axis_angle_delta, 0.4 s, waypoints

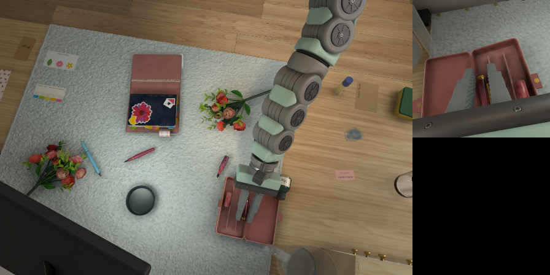R 651 67 41, 77 -8 -63, -2 -99 10, 20. Base. Camera 684 -30 891, -26 -6 -96, -19 98 -1

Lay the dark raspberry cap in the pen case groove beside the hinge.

position: -0.1 0.0 1.4; rotation: 0.05 0.95 0.29 0.5; gripper: 5.0
base: 0.0 0.0 0.0
